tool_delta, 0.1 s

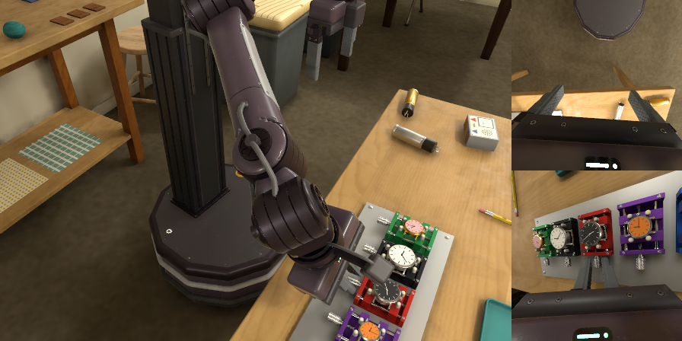R 136 514 344, 47 86 20, -47 43 -77, 17. L 140 369 721, 0 100 0, 63 0 78, 110. Camera 1344, 0 67 75, 100 0 0

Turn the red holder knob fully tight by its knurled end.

R500500500496500499500 L500500500500500500500
